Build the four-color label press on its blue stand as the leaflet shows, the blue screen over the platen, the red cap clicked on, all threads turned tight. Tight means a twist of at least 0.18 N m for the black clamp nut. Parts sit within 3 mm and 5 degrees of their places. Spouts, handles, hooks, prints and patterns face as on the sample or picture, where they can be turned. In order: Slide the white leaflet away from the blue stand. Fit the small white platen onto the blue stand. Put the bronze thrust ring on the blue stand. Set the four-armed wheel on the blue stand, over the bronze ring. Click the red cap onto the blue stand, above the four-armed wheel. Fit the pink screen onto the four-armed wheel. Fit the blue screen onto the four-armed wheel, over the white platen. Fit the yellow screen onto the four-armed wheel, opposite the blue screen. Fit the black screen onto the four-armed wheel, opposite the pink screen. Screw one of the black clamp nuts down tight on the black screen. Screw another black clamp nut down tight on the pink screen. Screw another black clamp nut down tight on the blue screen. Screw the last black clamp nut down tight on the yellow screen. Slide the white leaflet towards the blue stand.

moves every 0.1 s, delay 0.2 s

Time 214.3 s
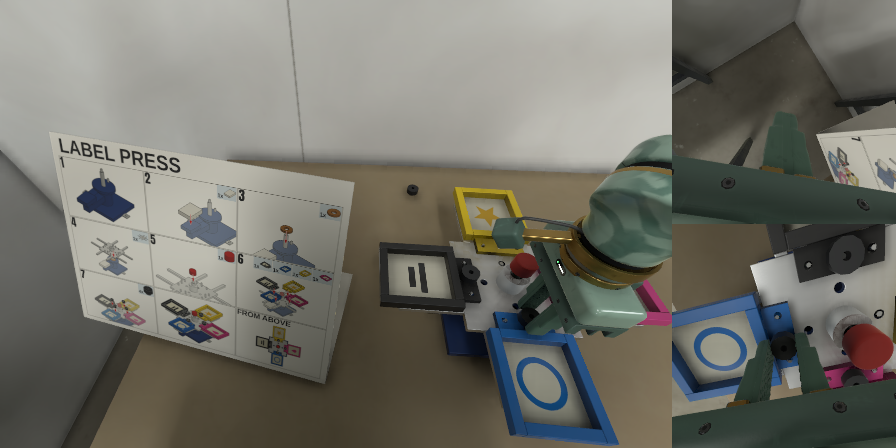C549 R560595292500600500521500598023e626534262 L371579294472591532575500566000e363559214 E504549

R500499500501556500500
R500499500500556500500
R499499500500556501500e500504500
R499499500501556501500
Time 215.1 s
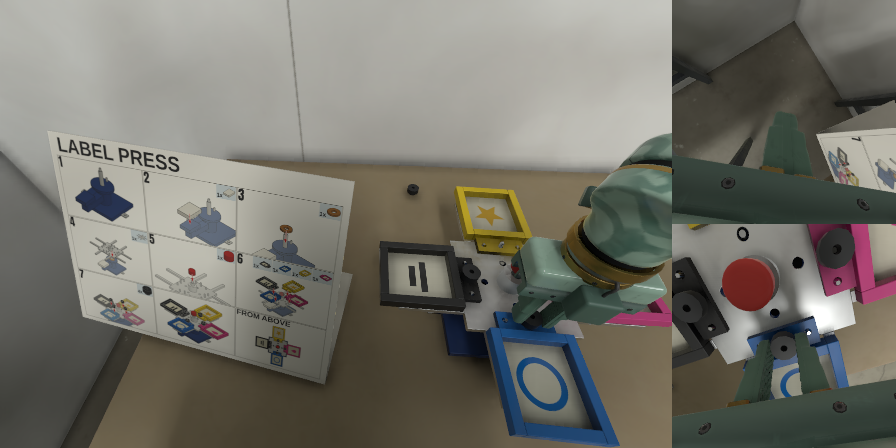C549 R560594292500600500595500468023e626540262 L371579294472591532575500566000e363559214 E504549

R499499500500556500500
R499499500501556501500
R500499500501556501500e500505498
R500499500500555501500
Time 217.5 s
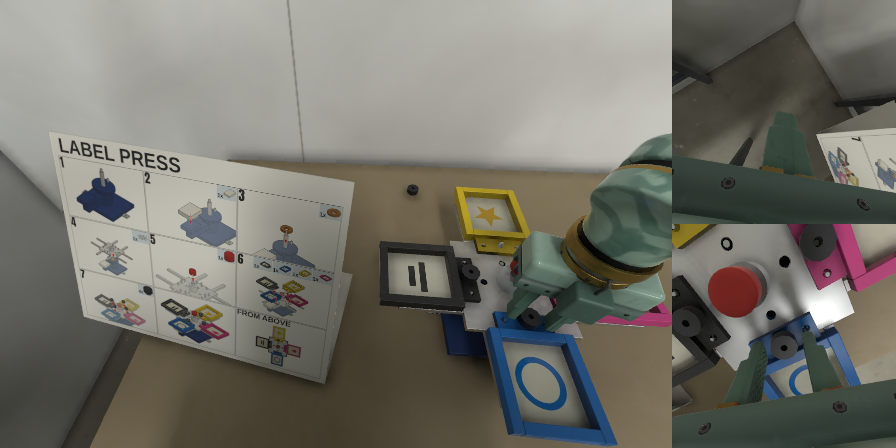C549 R560594292500600500596500473035e626540262 L371579294472591532575500566000e363559214 E504549

R501500500500444500500
R500499500500445500500
R500499500501445500500
R500499500501444500500
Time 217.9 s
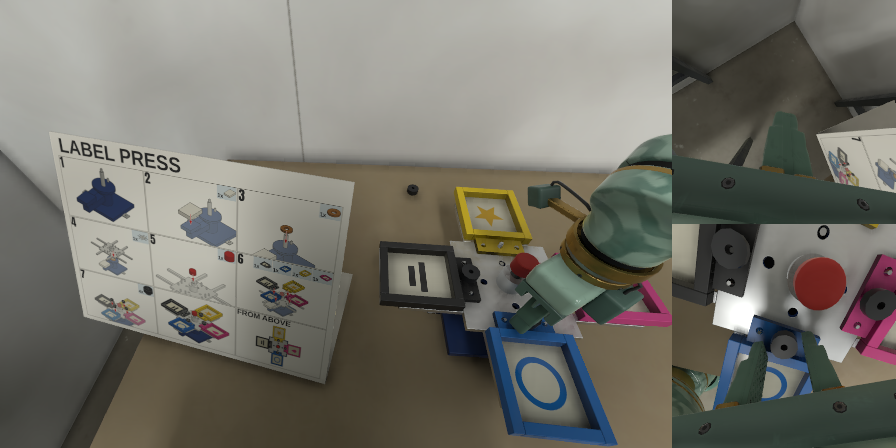C549 R560595292500600500584501554035e626537262 L371579294472591532575500566000e363559214 E504549

R500500499500444500500e498490501
R500500499500444499500
R500499500500445500500
R500499500500444500500
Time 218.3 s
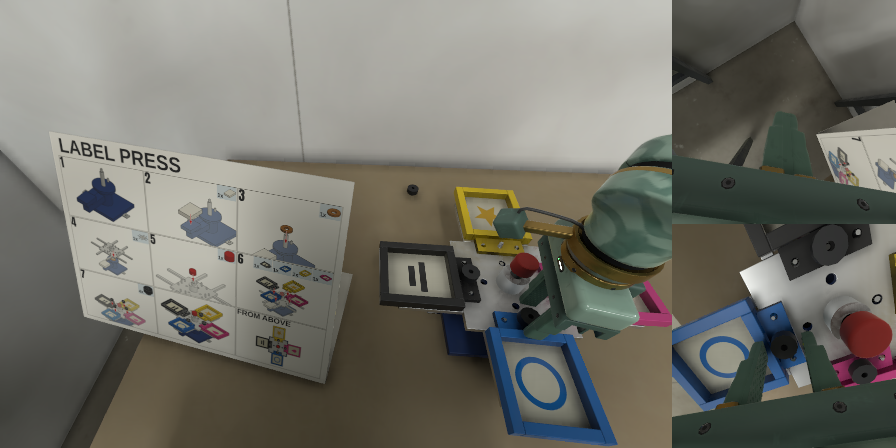C549 R560595292499600500517500599035e626534262 L371579294472591532575500566000e363559214 E504549

R501500500500444500500
R500500499500444500500
R500500499500444499500
R500499500500444499500
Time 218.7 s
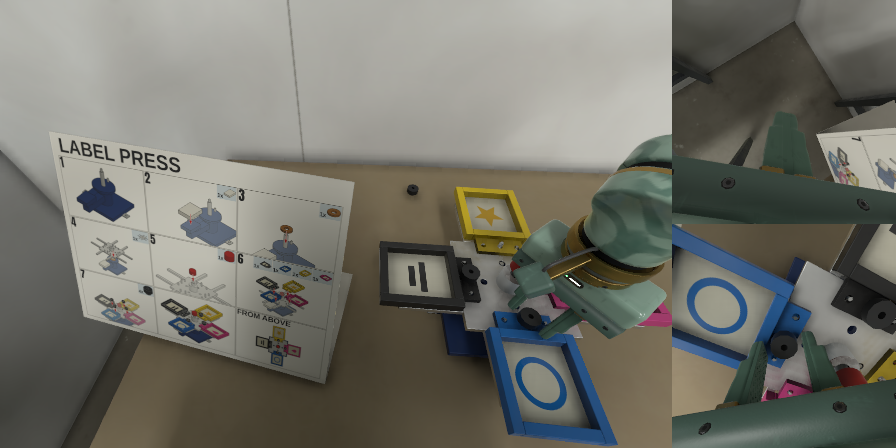C549 R560594292499600500438499579035e626531262 L371579294472591532575500566000e363559214 E504549

R500499500500444500500
R500500500500447500500e499490500
R501500499500459500500
R500500500500474500500
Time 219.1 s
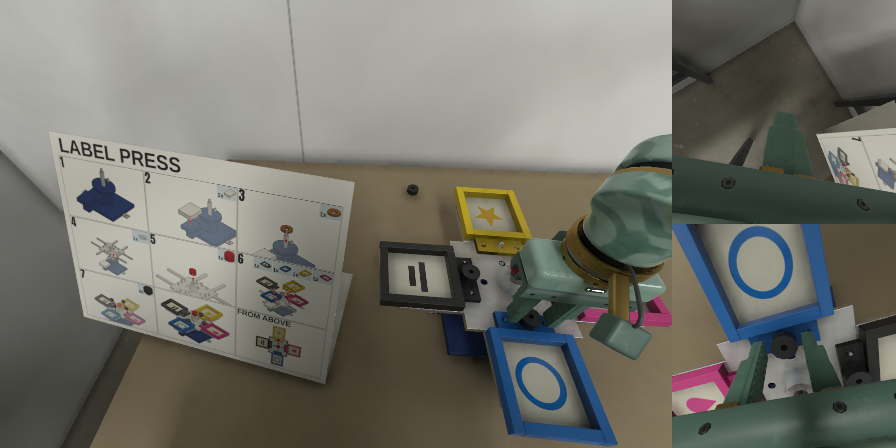C549 R560594292500600500400500506035e625529262 L371579294472591532575500566000e363559214 E504549

R500500499500488500500
hold
R500500500
R500500500500500500500
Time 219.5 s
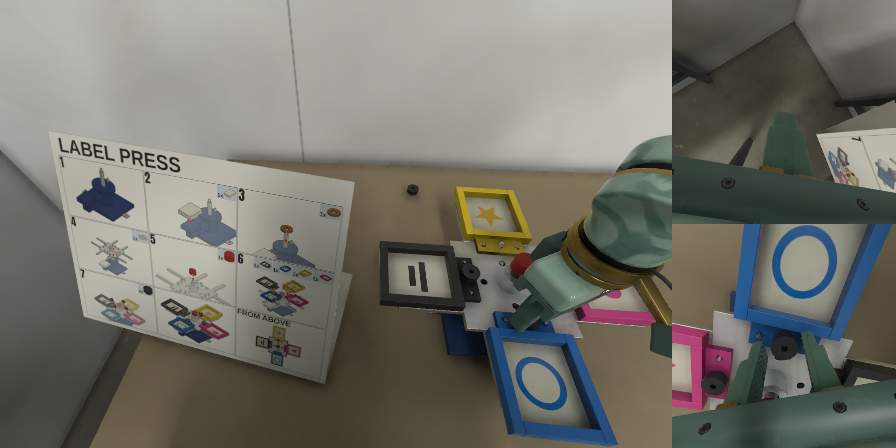C549 R560595292499600500407500464035e625526262 L371579294472591532575500566000e363559214 E504549

hold
hold
R500500500500508500465
R500500500500519500500
R500499500500535500500
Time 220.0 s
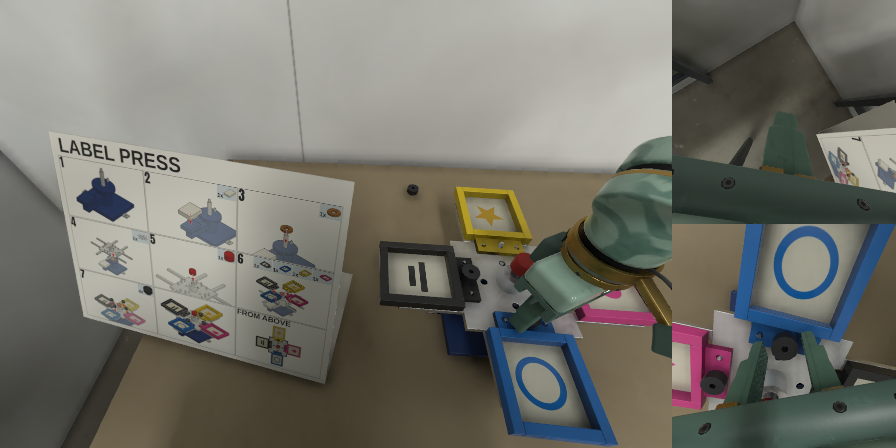C549 R560595292499600500406500465035e625526262 L371579294472591532575500566000e363559214 E504549

R500499500500548500500
R500499500500554500500
R500499500500556500500
R500499500500557500500
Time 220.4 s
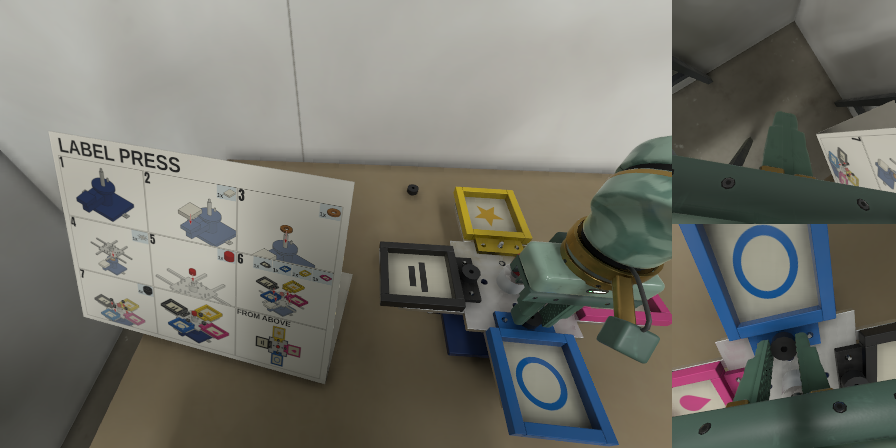C549 R560595292500600500402500521024e625528262 L371579294472591532575500566000e363559214 E504549

R500499500500557500500
R500499500500556500500e501505500
R500499500500556500500
R500499499500555500500
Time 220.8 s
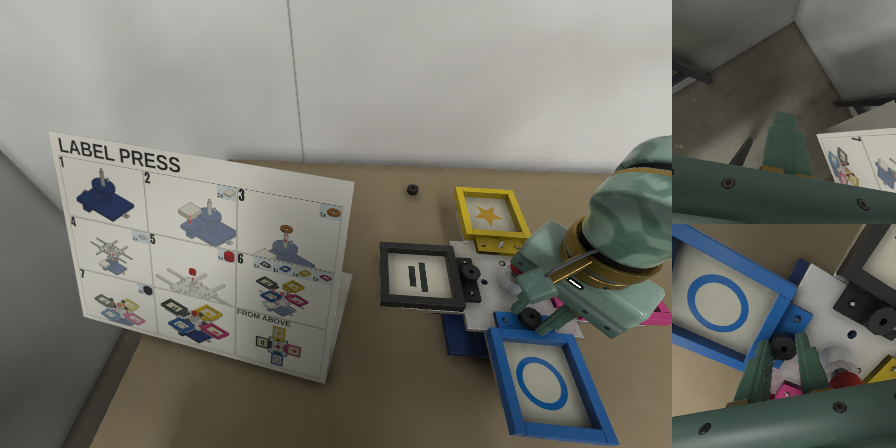C549 R560595292500600500451500587024e625532262 L371579294472591532575500566000e363559214 E504549

R500499499500555500500
R500499499500556501500e501504498
R500499499500556501500
R500499499500556500500
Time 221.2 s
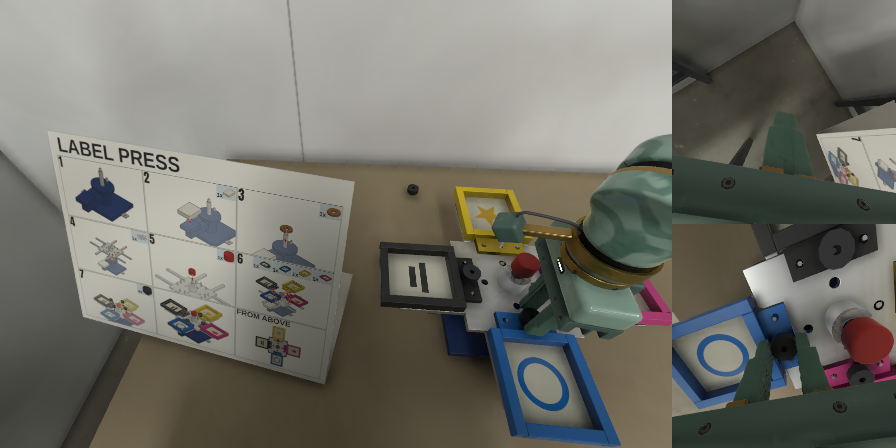C549 R560595292500600500531500595024e626534262 L371579294472591532575500566000e363559214 E504549

R500499499500556500500
R500499499500556500500
R499499499500556500500
R499499499500556500500
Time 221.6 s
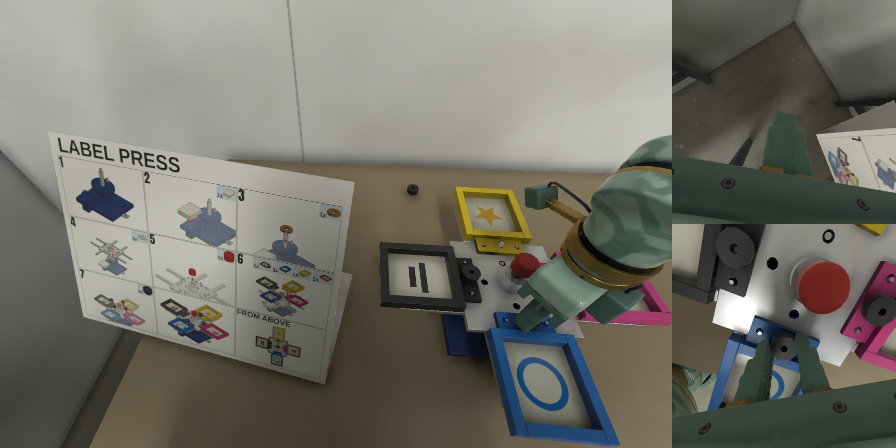C549 R560595292500600500592500540024e626537261 L371579294472591532575500566000e363559214 E504549

R499499499500556500500
R500499499500555501500e500504499
R500499499500554501500
R500499499500545501500
